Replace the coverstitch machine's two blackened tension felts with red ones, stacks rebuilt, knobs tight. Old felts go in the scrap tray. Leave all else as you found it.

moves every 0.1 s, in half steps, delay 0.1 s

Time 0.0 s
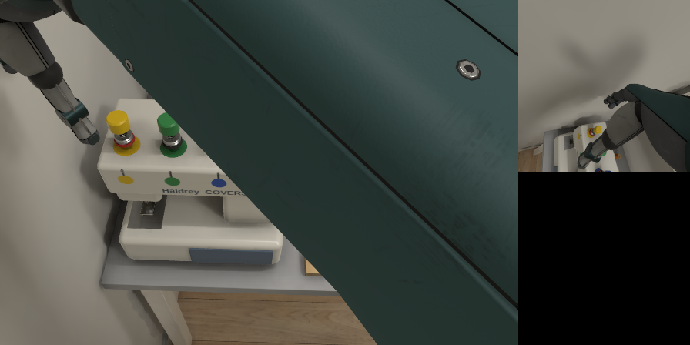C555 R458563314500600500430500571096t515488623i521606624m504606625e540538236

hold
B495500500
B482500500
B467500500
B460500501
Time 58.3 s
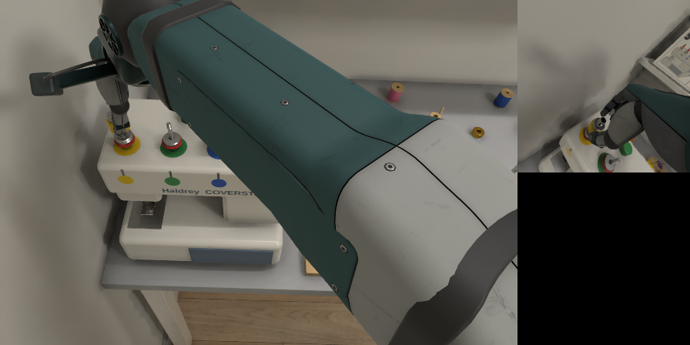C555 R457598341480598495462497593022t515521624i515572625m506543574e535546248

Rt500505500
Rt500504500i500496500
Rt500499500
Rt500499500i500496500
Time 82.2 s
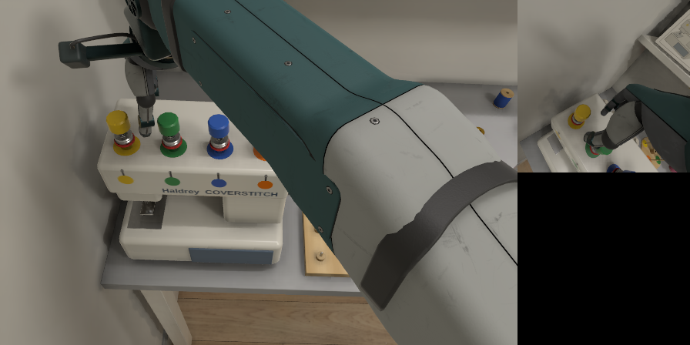C555 R468601342490598482468514594026t523518624i515575625m506544574e535548252

R544500486506488494500t492501500
R515500493514466485500
R494500496524446478500
R494498494531436473500
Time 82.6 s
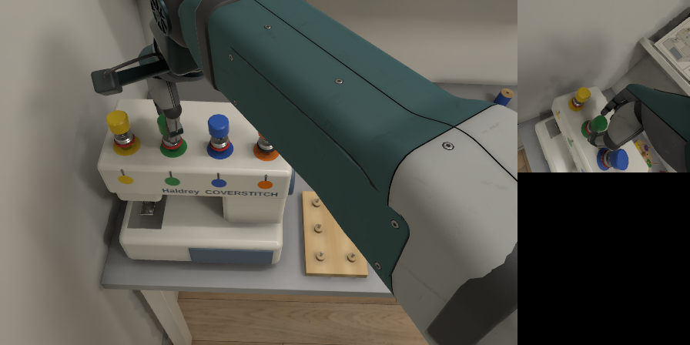C555 R473601341502600491450508586025t515519624i515575625m506544574e538545247

R497498490538432473500
R496500489543434476500
R496502489544444480500
R497502490539456485500
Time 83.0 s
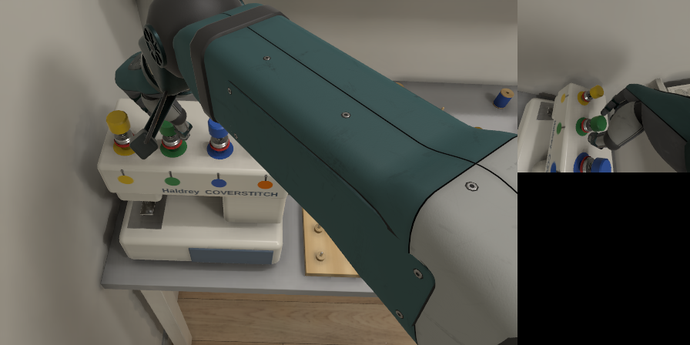C555 R473601340516596525417499556025t515519624i515575625m506544574e541543241

R498502494524474490500
R499500498
hold
hold
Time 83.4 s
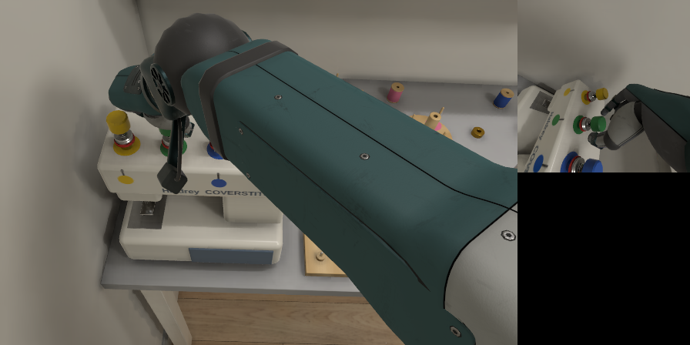C555 R473601340517591537411498546025t515519624i515575625m506544574e543542239

Rt500504500i500495500
hold
Rt500504500i500494500
Rt500504500i500494500
Rt500504500i500494500
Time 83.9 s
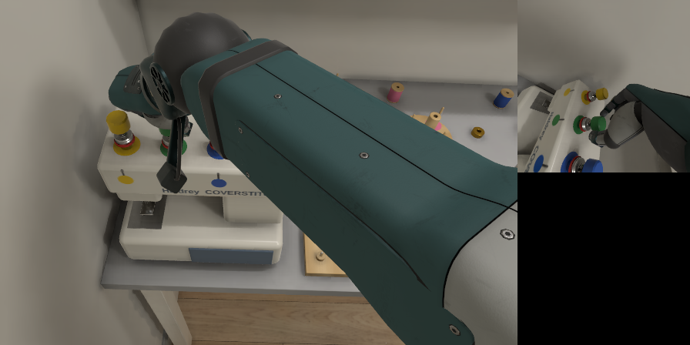C555 R473601340517592537411498546018t515523624i515569626m506544574e543542239

Rt500504500i500494500
Rt500504500i501494500
Rt500501500i501497499
Rt500506499i501493498m500500498
Rt501510497i502489496m500500497
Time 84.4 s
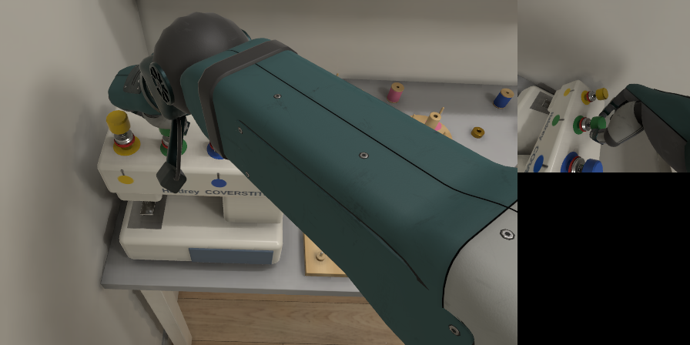C555 R473601340516592537411498546013t515526625i515565626m506544574e543542239

R500500500499504503500t501511497i502488496
R501498502488516508500t501512497i502487496m500500497
R502498506476532516500i501488497m500500497
R502498508466548524500m500500497
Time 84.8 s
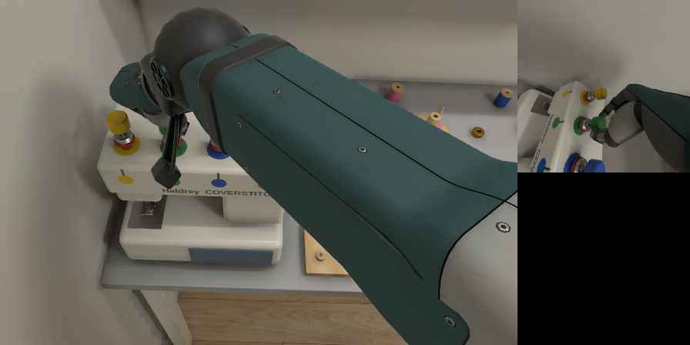C555 R473601340515595527417497556012t514527624i516563625m507544570e542542240

R506496506464558531500m500500497
R509498508466566538500
R511498507470570543500t507512497m500500497
R512500505475568546500
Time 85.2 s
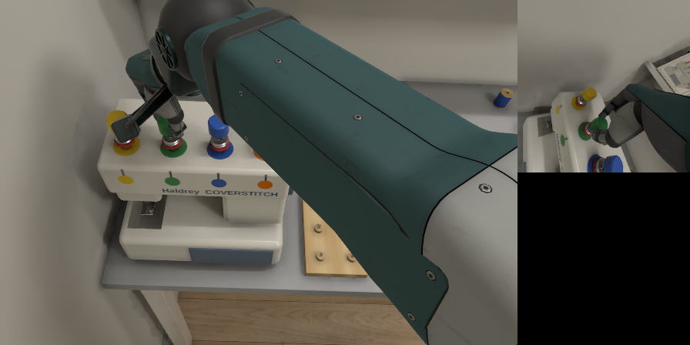C555 R473601340494600500451497587011t512527624i516564626m507544567e541543242

R516502505481564546500m500500497
R518502503489554544500
R513502500493542538500t506509498i501491497
R510502499497524522500t502503500i500497499m500500501
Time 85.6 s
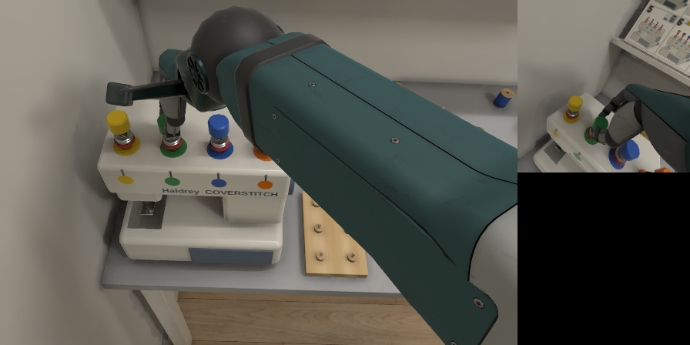C555 R473601340463593499489497599011t512528624i516564626m507544564e545541238

R509500501499510509500t500499500i500501500
R507500502t498496500i500503500
Rt498494500i500504500
Rt500492500i500508499m500500504
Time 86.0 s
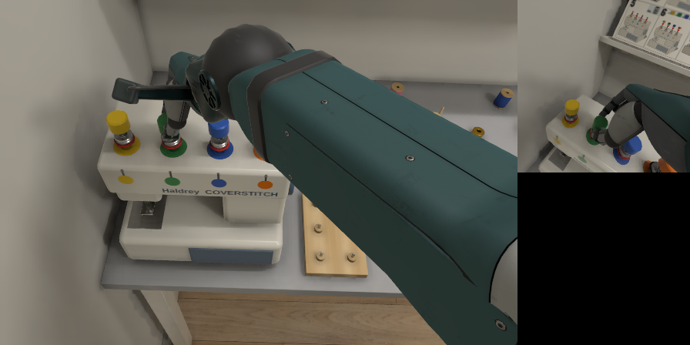C555 R474601340460591500494497600016t512524624i516568626m507544565e546541237

Rt502496500m500500506
Ri499503500m500500506
Rm500500505
hold
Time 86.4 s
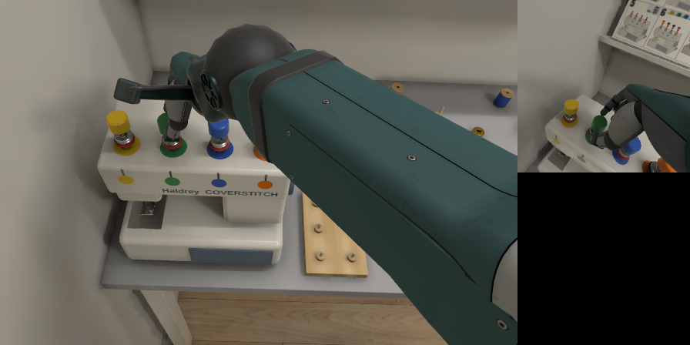C555 R474601340460591500494497600023t514520624i515573625m507544572e546541237

hold
R502488499t501499501i500501500m499500501
R506476500499500498500
R523470499496500493500
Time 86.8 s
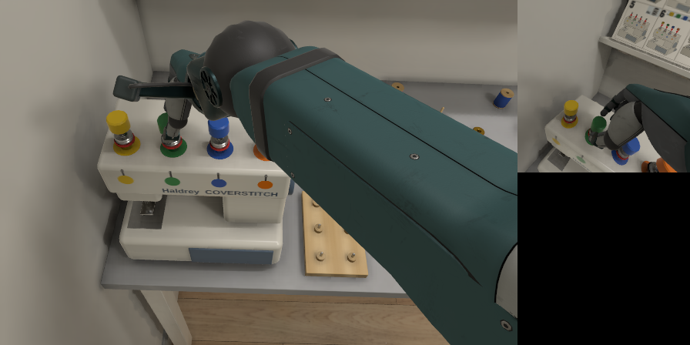C555 R475599340460592500494497600024t515519625i515574626m506544574e546541237

R542474501494498487500
R559482502493498483500
R570494501492498482500
R574498501489496480500
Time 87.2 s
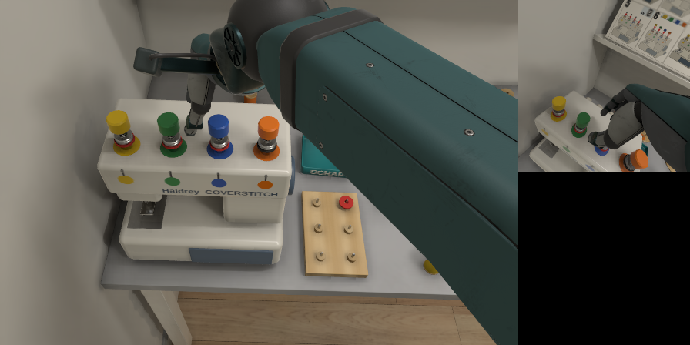C555 R486595340470595495492503600024t515519625i515574626m506544574e548540236

R577500503489496480500
R577500503490498482500
R574502501491498484500
R558512503492498488500
